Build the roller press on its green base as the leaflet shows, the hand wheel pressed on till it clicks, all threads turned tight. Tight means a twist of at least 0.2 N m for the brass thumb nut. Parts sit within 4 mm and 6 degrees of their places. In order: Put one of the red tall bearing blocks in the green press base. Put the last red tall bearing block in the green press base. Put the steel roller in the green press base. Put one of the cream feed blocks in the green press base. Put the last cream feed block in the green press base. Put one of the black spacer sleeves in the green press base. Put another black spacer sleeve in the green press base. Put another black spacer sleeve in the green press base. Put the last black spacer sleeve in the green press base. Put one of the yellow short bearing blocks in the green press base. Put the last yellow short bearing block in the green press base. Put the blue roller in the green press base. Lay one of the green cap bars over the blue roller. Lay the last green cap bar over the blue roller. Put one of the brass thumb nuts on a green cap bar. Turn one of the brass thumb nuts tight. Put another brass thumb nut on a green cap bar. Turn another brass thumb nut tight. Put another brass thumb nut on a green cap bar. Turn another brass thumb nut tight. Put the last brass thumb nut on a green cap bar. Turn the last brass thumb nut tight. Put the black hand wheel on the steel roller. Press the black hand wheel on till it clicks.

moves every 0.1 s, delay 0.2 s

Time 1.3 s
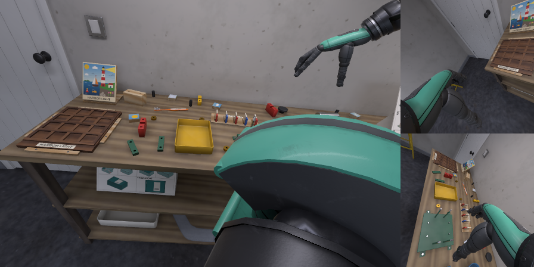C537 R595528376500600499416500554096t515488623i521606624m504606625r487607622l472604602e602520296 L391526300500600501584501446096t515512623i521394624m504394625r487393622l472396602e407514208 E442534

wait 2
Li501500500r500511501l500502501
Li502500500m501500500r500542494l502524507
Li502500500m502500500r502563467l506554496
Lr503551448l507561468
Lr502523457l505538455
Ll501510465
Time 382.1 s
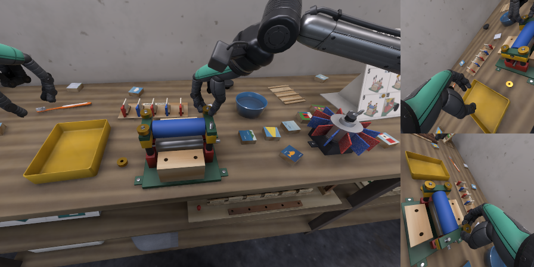C546 R507556332500600500434500575015t516534623i524561624m507566625r490543556l478541551e605521288 L421543320500600500468500405037t515480624i524428625m506427625r490460566l478461560e375519226 E493536

R504499502500547499500t498524490i498489496m501484494e470483517
R504499501500546499500t497521492i498491497m501485495
R505499500500540499500t497520493i498492497m500487495
R505499500500531499500t497518494i497494498m499487495e474491510
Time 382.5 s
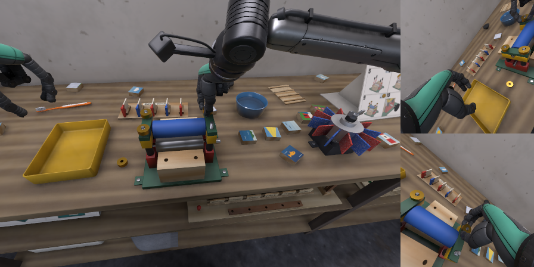C546 R507556332499600500493500600015t516533623i525560625m506565625r490543556l478541551e595516294 L421544320500600500468500405037t515480624i524428625m506427625r490460566l478461560e375519226 E493536

R505499499500518499500t497515495i497495498m499489496e485490504
R505499499500508499500t497514495i498495498
hold
Rt497517494i498492498m499487495
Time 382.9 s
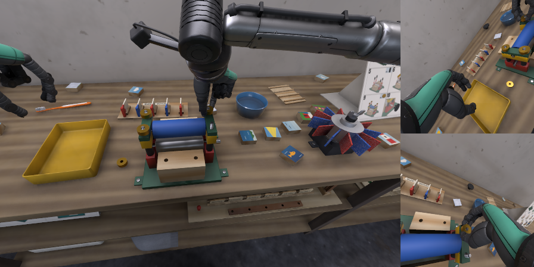C546 R507556333499600501535500594017t516532624i524561625m507565626r490543556l478541551e584512298 L421544320500600500468500405037t515480624i524428625m506427625r490460566l478461560e375519226 E493536

Rt498514495i498493498m499490496
Rt499505499i499498499m500497499
Rt500499500i500501500m500501500
Rt500499500i500502500m500502500
Rt499499500i500502500m500502500
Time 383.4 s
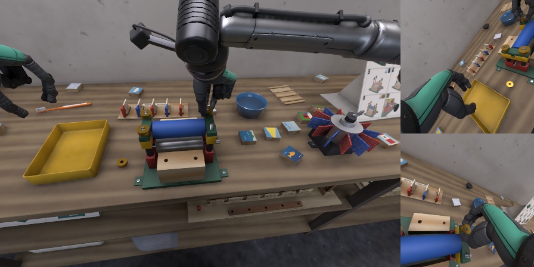C546 R507556333500600501537500593018t516531624i524563625m506566626r490543556l478541551e584512298 L421544320500600500468500405037t515480624i524428625m506427625r490460566l478461560e375519226 E493536

Rt499499500i500501500m500503500
Rt498495500i500505500m500505500r500499501l500499501
Rt498491500i499508500m500506500r500500503l501498503
Rt498491500m500504500r500498506l501498505
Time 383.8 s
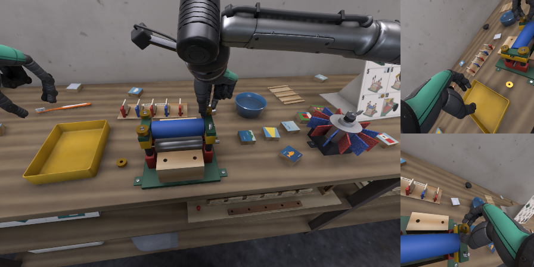C545 R508556333500600500537500593024t517528624i525566625m506568626r490543556l478541551e584512298 L421544320500600500468500405037t515480624i524428625m506427625r490460566l478461560e375520226 E493536

Rt499495500r500499503
Ri500501500r500497504
Rr500498504l500500502
Rt500501500
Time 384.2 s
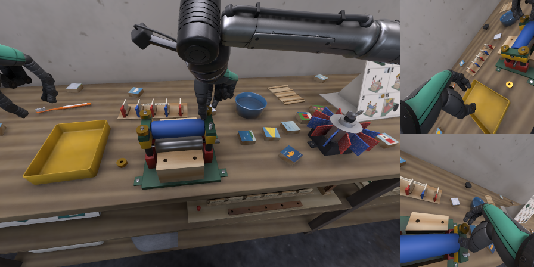C546 R508556333500600500537500593039t515520624i524574625m506573626r490541561l479539556e584512298 L421544320500600500468500405037t515480624i524428625m506427625r490460566l478461560e375520226 E493536

Rl500500502
Rr500501502
Rl500500502
R500500500500498500500
R500500500500489500500
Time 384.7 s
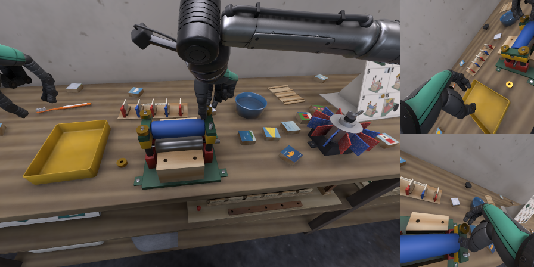C546 R508556333500600500537500593038t515520624i524574625m506573626r490540565l478539558e584512298 L421544320500600500468500405037t515480624i524428625m506427625r490460566l478461560e375520226 E493536

R500500500500477500500
R501500501500465500500l501500500
R501500501500457500500e535509483
R501500501500453500500
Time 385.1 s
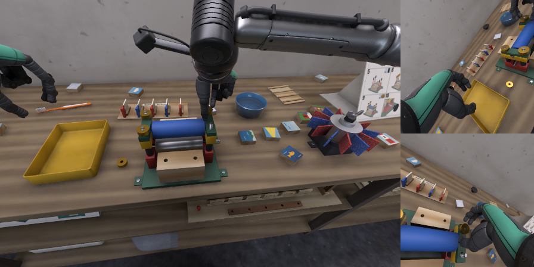C546 R508556333500600500516500599038t515520624i524574625m506573626r490540566l478539559e588513297 L421544320500600500468500405037t515480624i524428625m506427625r490460566l478461560e375519226 E493536

R500499501500452501500
R500499501500452501500
R500499501501453501500e516512489
R499500501501453501500
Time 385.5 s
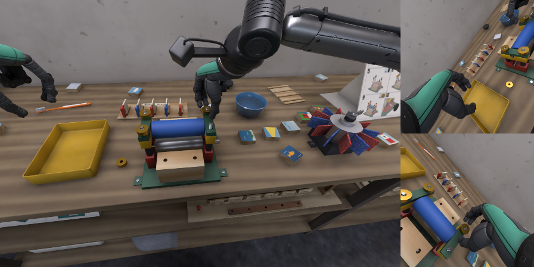C546 R507557333501600499460501592038t515520624i524574625m506573626r490540566l479539559e600518290 L421544320500600500468500405037t515480624i524428625m506427625r490460566l478461560e375519226 E493536

R499500501500452501500
R499499501500452501500
R499499501500453501500
R499500500500460500500e483506513
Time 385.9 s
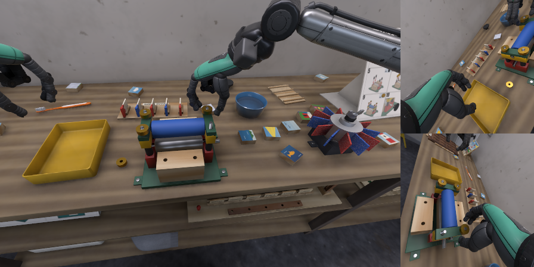C546 R507556333501600500412501547038t515520624i524574625m506573626r490540566l479539559e604523288 L421543320500600500468500405037t515480624i524428625m506427625r490460566l478461560e375519226 E493536

R498500500500468500500
R499499500501482500500
R500500499500493500500
hold
